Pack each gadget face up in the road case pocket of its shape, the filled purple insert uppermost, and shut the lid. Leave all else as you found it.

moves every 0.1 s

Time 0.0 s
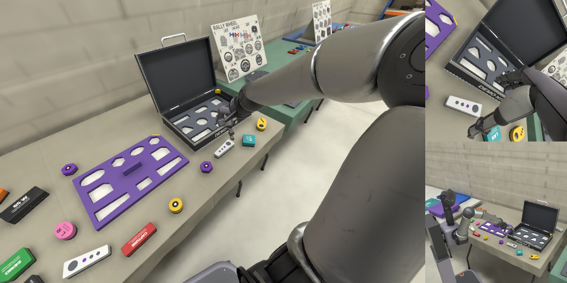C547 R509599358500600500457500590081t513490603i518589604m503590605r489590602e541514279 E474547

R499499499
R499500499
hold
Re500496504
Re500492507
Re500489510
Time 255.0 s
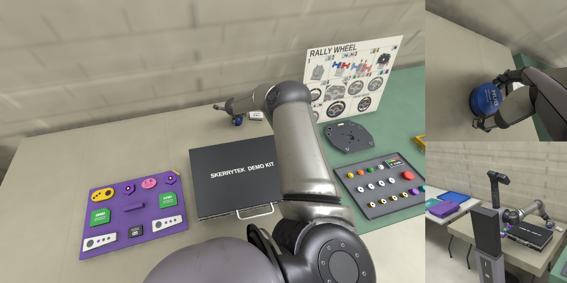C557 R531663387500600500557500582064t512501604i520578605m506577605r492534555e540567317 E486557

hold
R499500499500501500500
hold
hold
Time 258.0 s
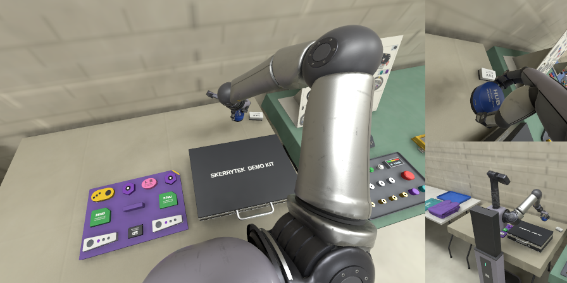C557 R525632365499600501573500568048t512509604i520570605m505569605r491536547e543537306 E486557

R481498418499522499500
R481500418499522499500
R481500417499522499500
R481500418499521499500
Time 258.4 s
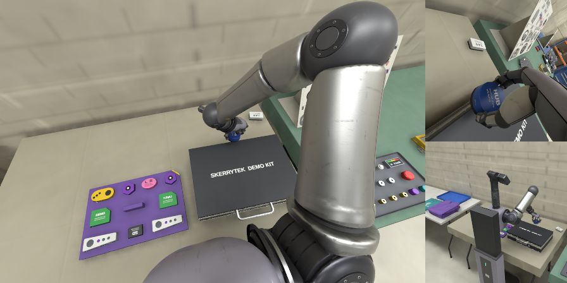C557 R518632339500600500587500549048t512509604i520570605m505569605r491536547e538530302 E486557

R482500419499521500500
R484500428499519500500
R487500442499515500500
R491500460499511499500
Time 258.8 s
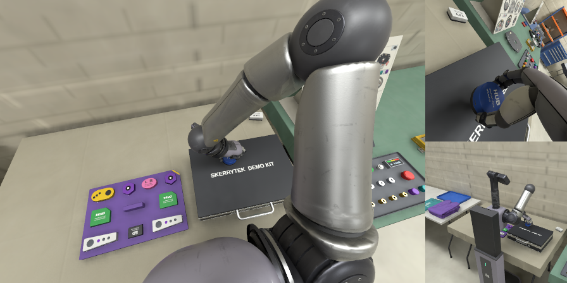C557 R513632316500600500595500530048t512509604i520570605m505569605r491536547e532527299 E486557

R495500477
hold
hold
hold
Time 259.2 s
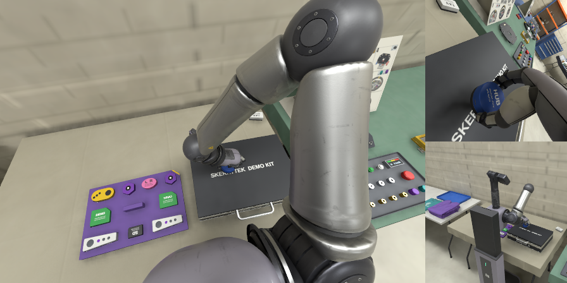C557 R512632310500600500597500525048t512509604i520570605m505569605r491536547e530527299 E486557

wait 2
Rt502518498i499492500
R499500500
hold
R499500500
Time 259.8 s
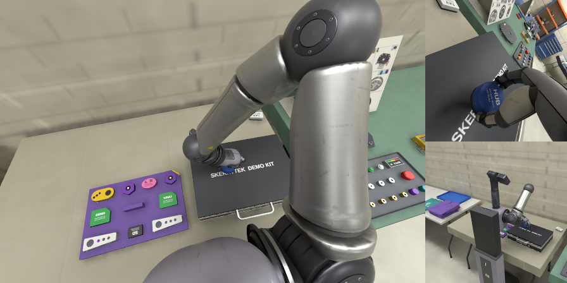C557 R512632310500600499597500524048t512509604i520570606m505569605r491536547e530527299 E486557

R499500500
hold
hold
B497499500
B489495499
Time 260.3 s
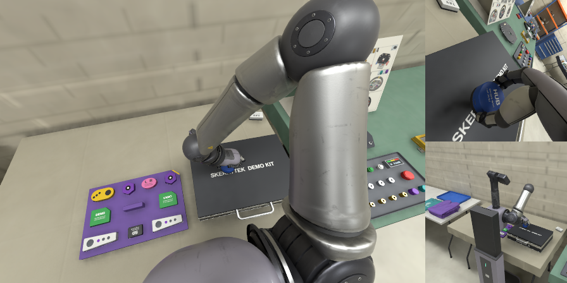C557 R512633310501600499597500525048t512509604i520570606m505569605r491536547e530527299 E486557

B477489498
B466484498
B456479497
B449476496
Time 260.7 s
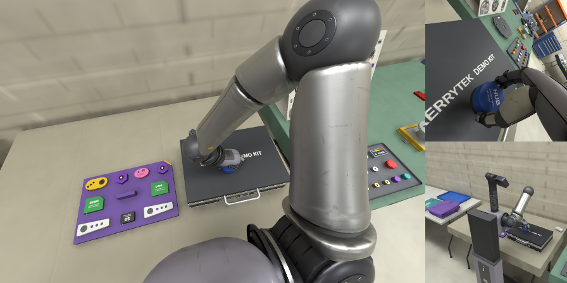C557 R512632310501600499597500525048t512509604i520570606m505569605r491536547e528527301 E486557

B444474496
B442473496
B443473496
B446475497
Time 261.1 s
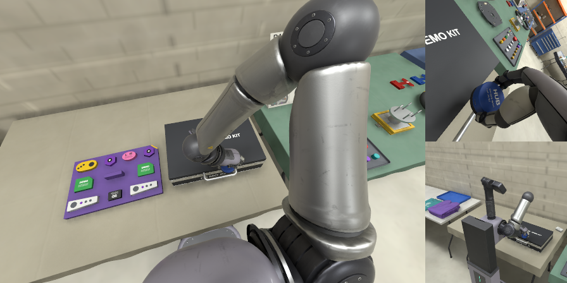C557 R512632310500600499597500525048t512509604i520570606m505569605r491536547e527527302 E486557

B453478497
B461482497
B472487498
B483492499
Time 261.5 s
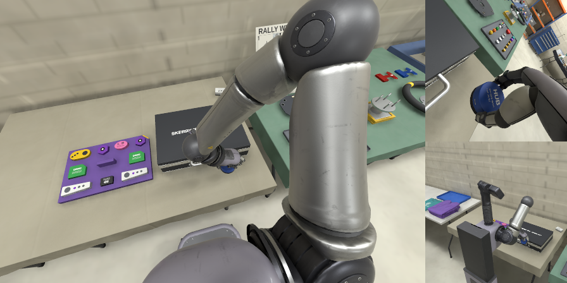C557 R511632311500600500597500525048t512509604i520570606m505569605r491536547e528527301 E486557

B495494499
B501486498
B502471496
B501457494
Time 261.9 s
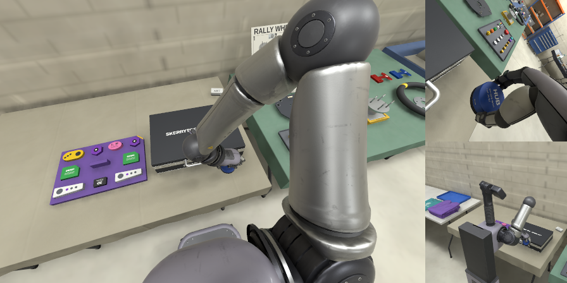C557 R513632310501600499597499524048t512509604i520570606m505569605r491536547e529527298 E486557

B501451494
B501455494
B501466495
B501483497
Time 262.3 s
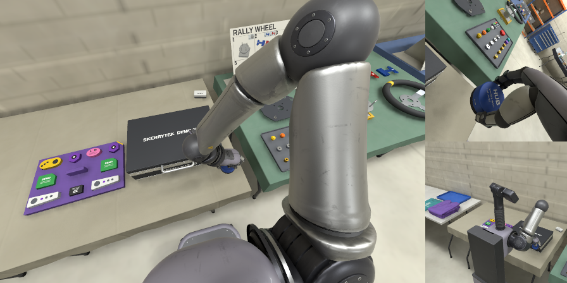C557 R511633310500600499597500525048t512509604i520570606m505569605r491536547e527527298 E486557

hold
hold
hold
hold
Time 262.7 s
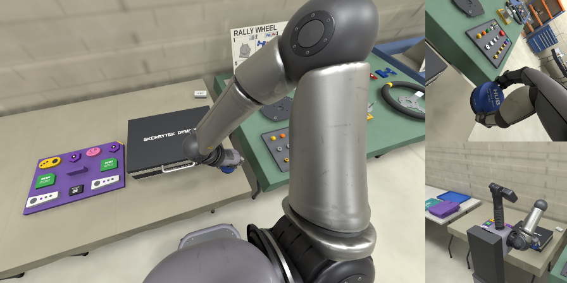C557 R512632310501600499597500524048t512509604i520570606m505569605r491536547e530527299 E486557

hold
hold
hold
hold
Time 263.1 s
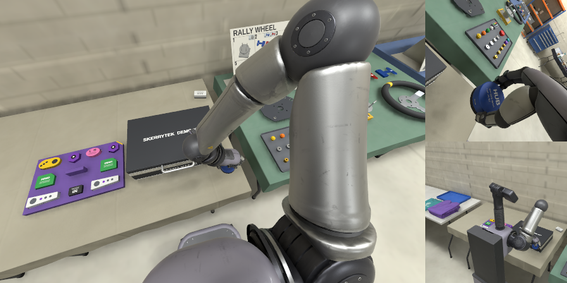C557 R512632310500600499597500525048t512509604i520570606m505569605r491536547e529527299 E486557

hold
R500508500
R499518500
R499532500
R498542500
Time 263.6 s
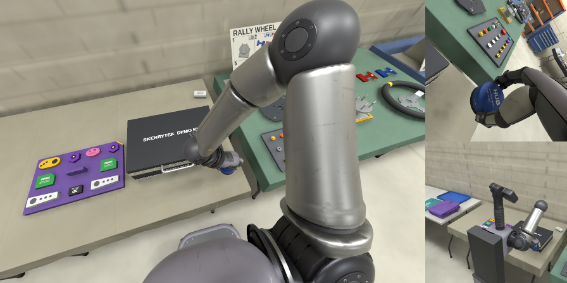C557 R512637310500600499597500524048t512509604i520570606m505569605r491536547e526531302 E486557

R499548500501500501500
R499550500
R499549500
R499546500
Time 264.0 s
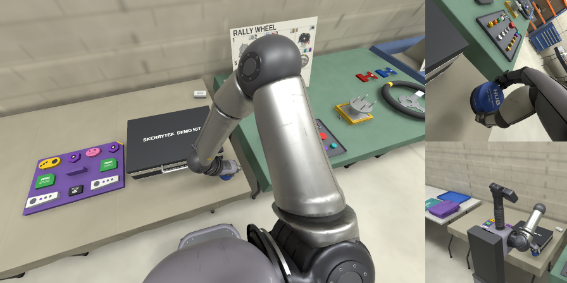C557 R512654311500600500597500524048t512509604i520570606m505569605r491536547e518542308 E486557

R499536499
R500525499
R500514499t501518498i498491499m501492499
hold
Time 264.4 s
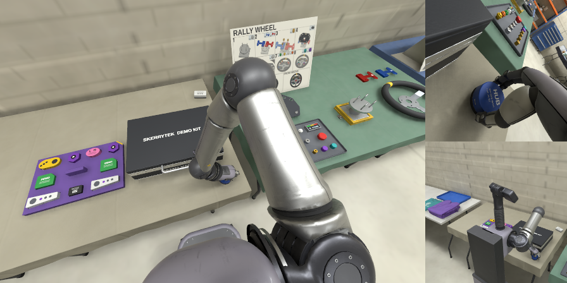C557 R511663311500600500597500524048t512509604i520570606m505569605r491536547e514551310 E486557

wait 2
Rt500514499i499493500m500494499
Rt500505500i500498500m500498500
Rt500499500i500501500m500501500
Rt500498500i500502500m500502500
Rt500497500i500503500m500503500
Rt500496500i500504500m500504500
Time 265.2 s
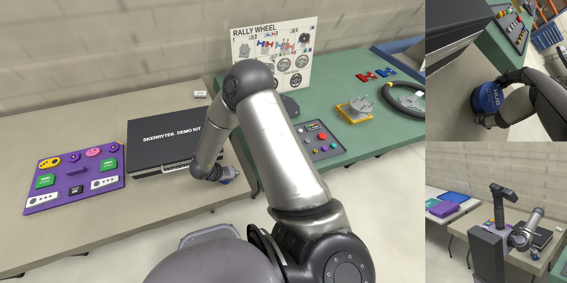C557 R512664311500600500597500524053t512506605i519572606m506572605r491536547e514552311 E486557

Rt500494500i500506500m500507500r500499504
hold
Rr501499504
Rr501499505
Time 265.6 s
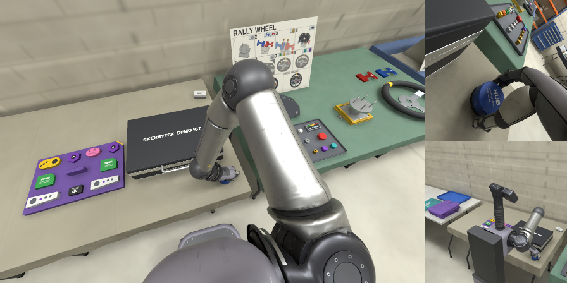C557 R512664311499600500597500524064t512501605i519578606m506578605r491535550e514552311 E486557

Rm499500500
Rr500499504
hold
hold
R499498499
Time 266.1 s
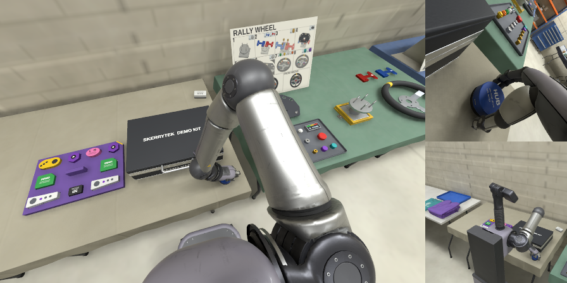C557 R512664311499600500597500524066t512500605i519578606m505578605r492534555e514552311 E486557

R499488499
R499475499
R500456500
R501442502500499500500
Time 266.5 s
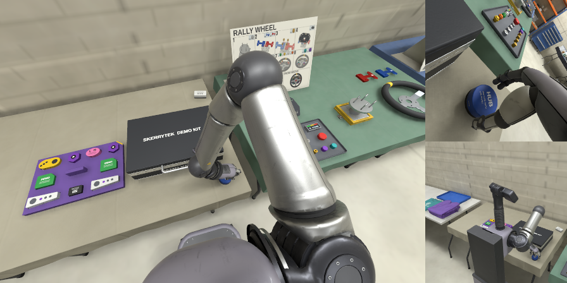C557 R511658311499600500597500525066t512500605i519578606m505578605r492534555e517546309 E486557

R505436512500494500500
R509439525500489500500
R516455543500482500500e539466480
R521471558500477500500
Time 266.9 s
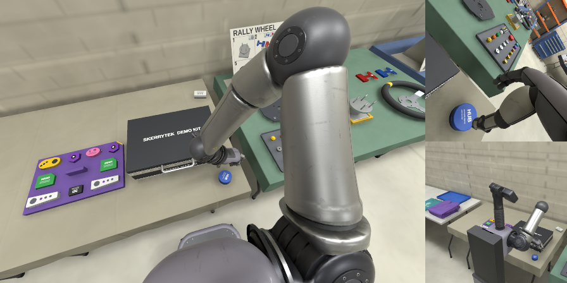C557 R514638318499600500594501534066t512500605i519578606m505578605r492534555e529531302 E486557

R524486568500473499500
R525494571500472499500
R525498571501472499500
R525499567501473499500
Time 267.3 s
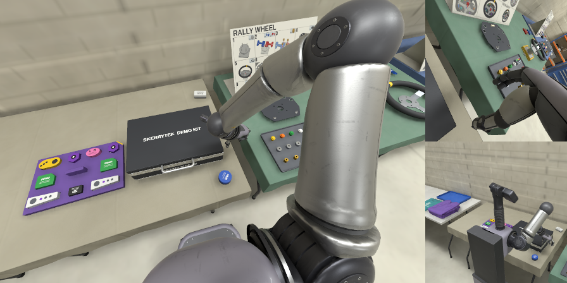C557 R522635340499600499579501561066t512500605i519578606m505578605r492534555e540530301 E486557

R521499556501477499500
R516499542501482499500
R509500525501489500500
hold
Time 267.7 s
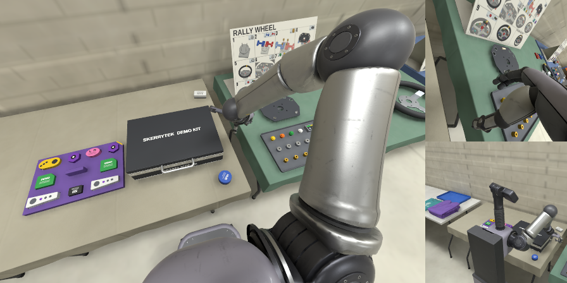C557 R528635355500600499564500577066t512500605i519578606m505578605r492534555e545533303 E486557

hold
hold
hold
B500501500
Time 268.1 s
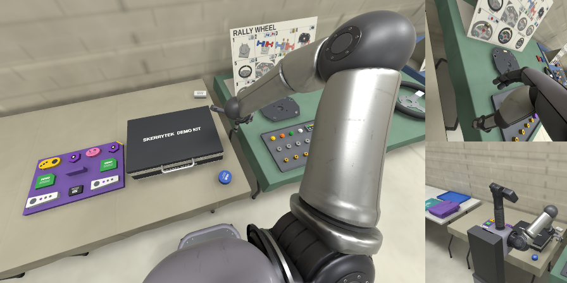C557 R528635357500600500563500578066t512500605i519578606m505578605r492534555e546533303 E486557

B500510501
B499524503
B498539505
B498548506
